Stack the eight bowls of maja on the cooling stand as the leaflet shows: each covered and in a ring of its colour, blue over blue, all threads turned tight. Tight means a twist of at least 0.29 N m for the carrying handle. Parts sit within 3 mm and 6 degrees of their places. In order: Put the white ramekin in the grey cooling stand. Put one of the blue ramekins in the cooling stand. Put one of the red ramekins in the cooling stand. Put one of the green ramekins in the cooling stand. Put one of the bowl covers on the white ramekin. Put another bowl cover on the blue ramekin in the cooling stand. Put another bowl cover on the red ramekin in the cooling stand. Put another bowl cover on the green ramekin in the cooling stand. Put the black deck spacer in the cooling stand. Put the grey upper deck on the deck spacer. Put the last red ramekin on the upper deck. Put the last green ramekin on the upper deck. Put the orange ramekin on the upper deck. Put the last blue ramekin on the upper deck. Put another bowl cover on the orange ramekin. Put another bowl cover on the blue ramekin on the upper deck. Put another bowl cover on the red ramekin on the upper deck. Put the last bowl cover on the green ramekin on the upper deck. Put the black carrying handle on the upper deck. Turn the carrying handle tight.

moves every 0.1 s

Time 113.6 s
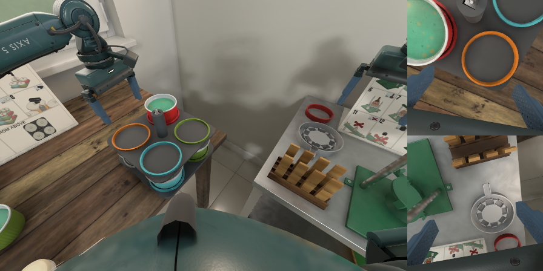C548 R597564327500600501421500562110e631535264 L441576342509600497457501410110e393534288

L458517463497503496500
L458516463497503495500
L459515464497503495500
L459515464497504496500
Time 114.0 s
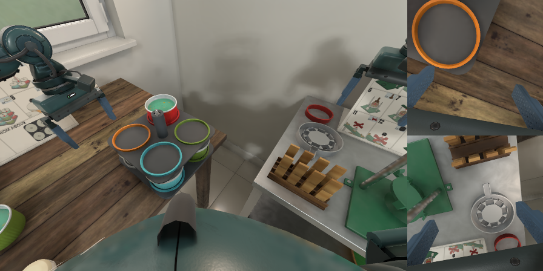C548 R597564326500600501421500562110e631535264 L424583327515599494453502412110e378538270

L459515464497504496500
L459515464497503496500
L459515464497503496500
L459515464497503497500
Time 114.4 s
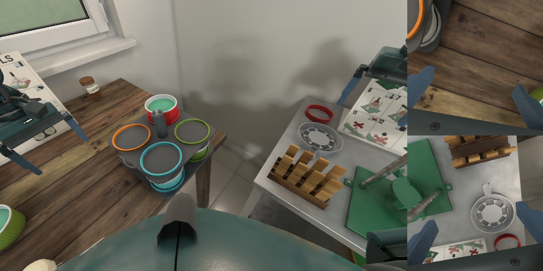C548 R597564326500600501421500562110e631535264 L407589312520597490448502414110e369540251

L458515464497503497500
L458515464497503496500
L458514464497503496500
L459514464497503496500
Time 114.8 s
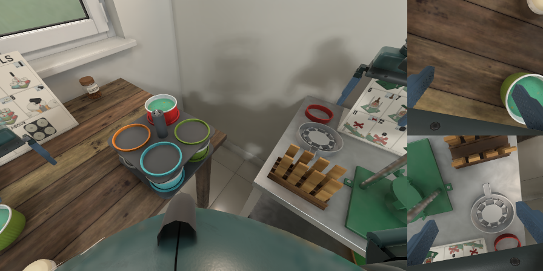C548 R597564326500600501421500562110e631535264 L390595297525596485445501417110e366540233

L459515465497503497500
L459515465497503497500
L460514465497504497500
L466512470497503497500
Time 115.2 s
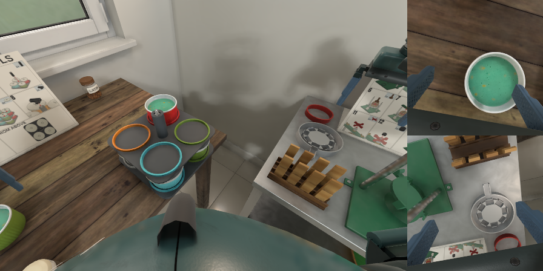C548 R597564326500600501421500562110e631535264 L375601284528594481441501419110e366538221

L475509478498502498500
L486505487499501499500
L494502495
hold
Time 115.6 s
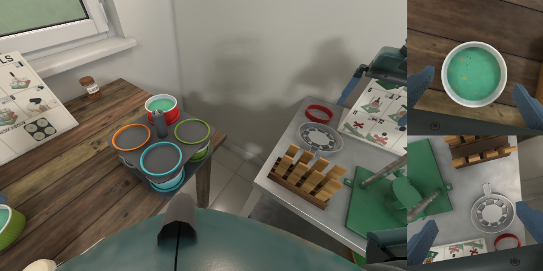C547 R597564326500600501421500562110e631535264 L368603277530593479440501420110e366537217

hold
L500500500
L501503499
L503509498
L505516496
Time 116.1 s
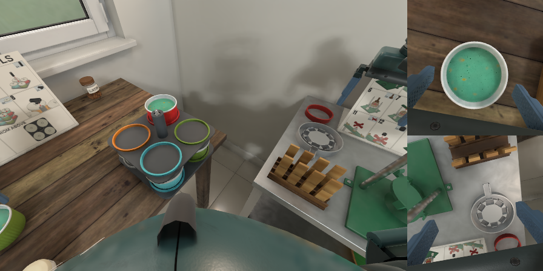C548 R597564326500600501421500562110e631535264 L368605277530593479440501420110e366537218

L507521495
L507521495
L506517495499501500500
L503510497
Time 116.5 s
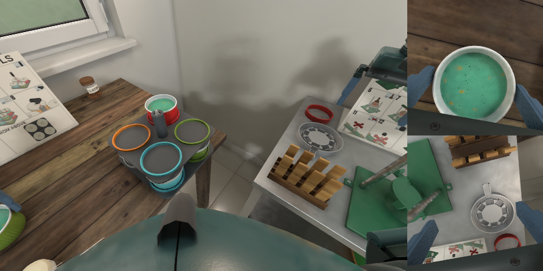C548 R597564326500600501421500562110e631535264 L371613275530593478440500420110e366537218

L501505499500500500500
hold
hold
L500499500500500500487
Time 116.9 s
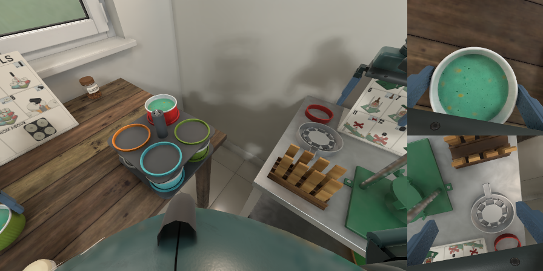C548 R597564326500600501421500562110e631535264 L371614275530593478440500420110e366537218

hold
L500500500
hold
L500499500
L503491502
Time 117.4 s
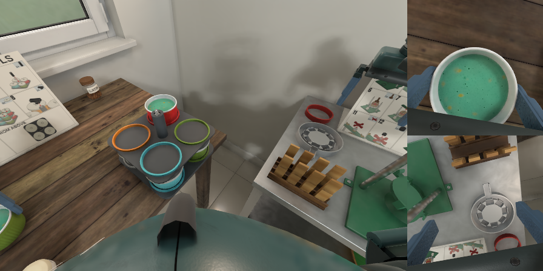C548 R597564326500600501421500562110e631535264 L371614275530593478440500420104e366537218

L508481505500498500490
L520473512500496500500
L531468517500494500500
L539466522500492500500
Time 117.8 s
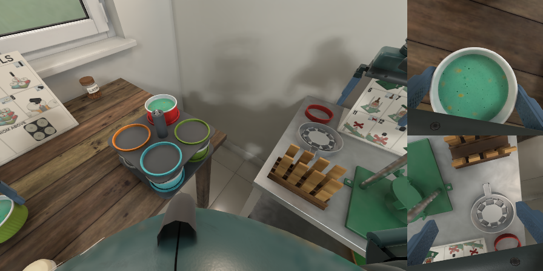C548 R597564326500600501421500562110e631535264 L379605279530593479444500417104e366537218

L542465523500491500500
L544465524500492499500
L544464524500492499500
L543464524500491499500
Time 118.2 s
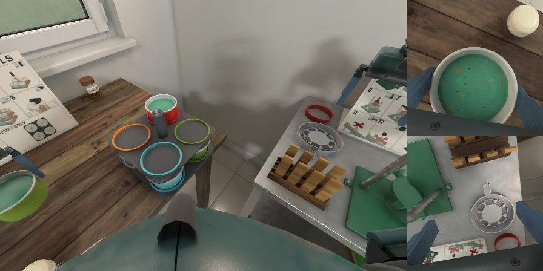C548 R597564326500600501421500562110e631535264 L394592287533593482453500412104e366538224

L543465523500491500500
Re499500500 L543466524501491500500e501498532
L544466524501491500500e502495536
Re499500500 L544467525500491499500e505493539
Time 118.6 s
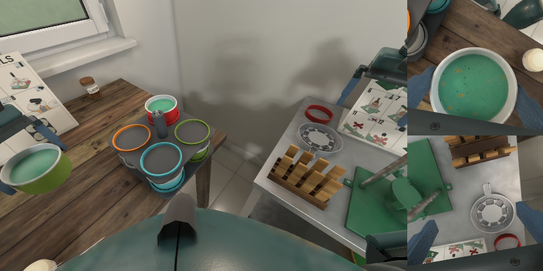C548 R597564326500600501421500562110e631535264 L412579297535593487465500406104e366538237

L546470525500491499500
L547473526500491500500
L548475527500491500500
L549479527500491500500e519489546
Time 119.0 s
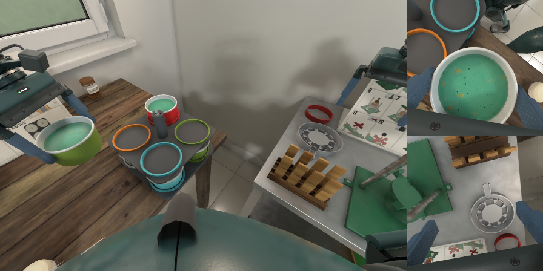C548 R597564326500600501421500562110e631535264 L434566309536593492478500402104e371536256

L549481528501491499500e523487545
L550484528501491500500e525489543
L551486528501491499500e529489542
L551490528500491500500e533487540
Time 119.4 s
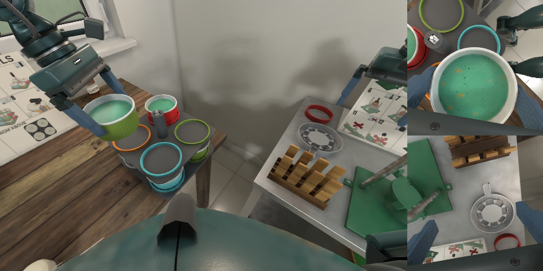C548 R597564326500600501421500562110e631535264 L455559321538593497491500400104e381531275

L551491529500491500500
L552491529501491500500
L552492529501492499500
L550497528501492499500
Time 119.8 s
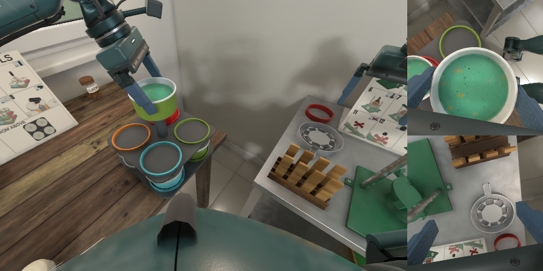C548 R597563326500600501421500562110e631535264 L476555333538593501503500400104e398525290

L546505527500492500500
L536520521500493500500
L524534514501495500500
L511547507
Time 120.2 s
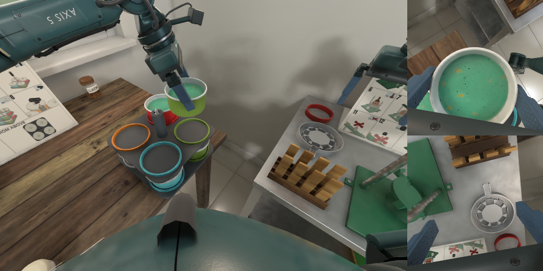C548 R597563326500600501421500562110e631535264 L492563342537593505513500401104e411527298

L503551503
L499543501e496519500
L498529500e498511500
L499513500e499505500
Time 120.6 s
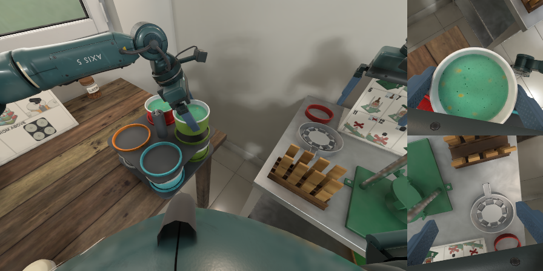C548 R597564326500600501421500562110e631535264 L493581343538593506514500401104e410535299

Le498503499
hold
hold
hold
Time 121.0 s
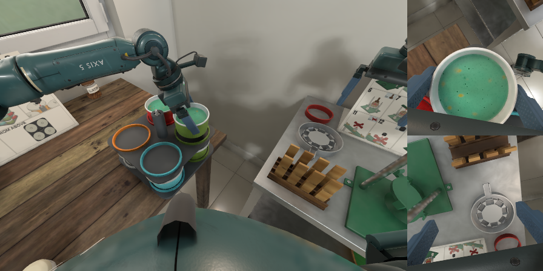C548 R597564326500600501421500562110e631535264 L493582343537593506514501401104e410536299

hold
hold
L499498500
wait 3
L500503500
L500508501499500499500
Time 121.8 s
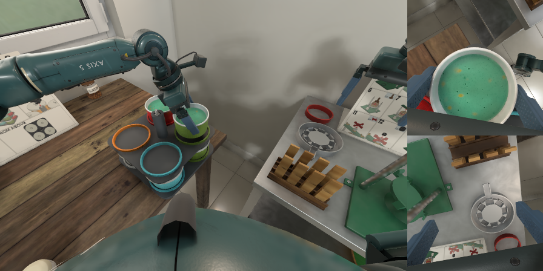C548 R597564326500600501421500562110e631535264 L493583343537593506514501401104e410536299

L500510500
L500508500
L500507500
L500506500
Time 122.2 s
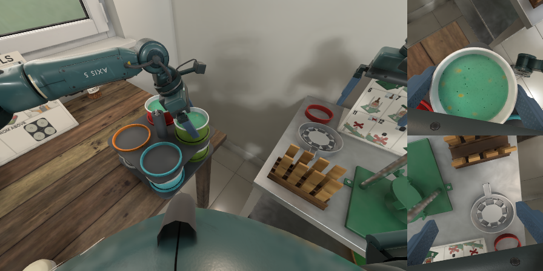C548 R597564326500600501421500562110e631535264 L493587343538592505514499401104e410539299

L500504500
hold
hold
R490500505 L500501499501500500510
R479500511 L500499499
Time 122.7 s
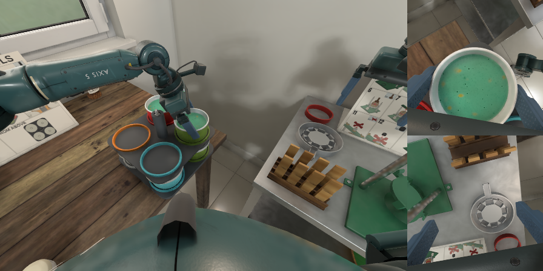C548 R597564327500600501421500562110e631535265 L493588343538592504514499401104e410539299

R466500519 L499489500
R461500523 L498476500500500501500
R465500520e485494530 L493462497
R475500514500500501500 L484456493499500502500
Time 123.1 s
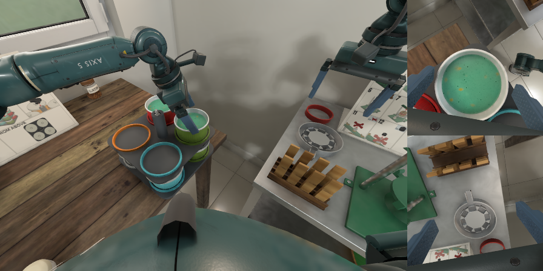C548 R581564335500600500421500562110e625534278 L492579342538593505514500401110e409535298

R488500506 L468464487499500504500
R496500502 L456478481499500506500
R500500500 L448492478499500507500e465490476
L446499477499500508500
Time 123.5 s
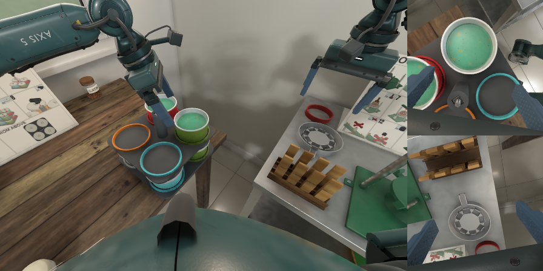C548 R578564337499600500421499562110e624533281 L476568335531595505514500401110e398528291

L445503476499500508500
L444503477499500508500
L444503477498501508500
L444503477498501508500
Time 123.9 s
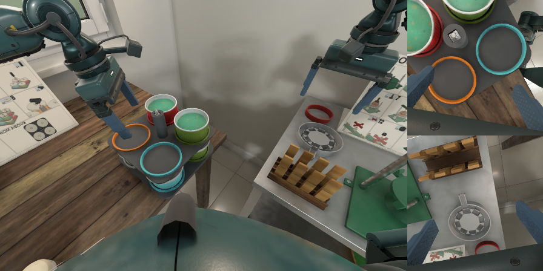C548 R578564337499600500421499561110e624533281 L453569326520598504514501401110e384528278

L444503476498500508500
L444503476499500508500
L446503477499500508500e478500460
L449503479498500507500e482502463
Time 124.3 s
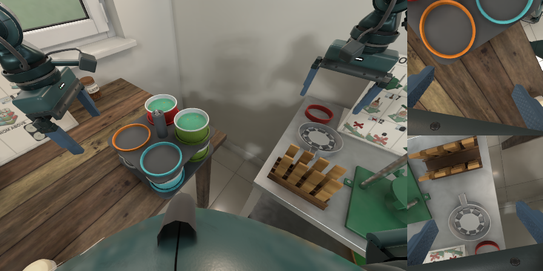C547 R578564337499600500421499561110e624533281 L430570316509600502514501401110e374529262

L460502483498500506500e487503471
L472502488499500504500
L486501494
hold
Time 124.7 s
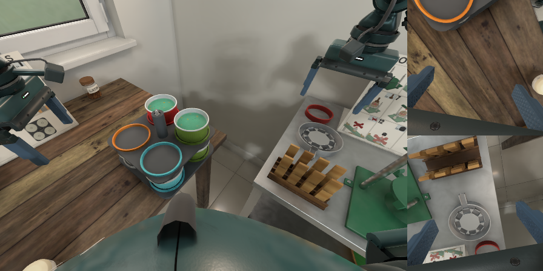C547 R578564337499600500421499561110e624533281 L418571311504600501514501401110e370531253

hold
hold
hold
hold
B497503498
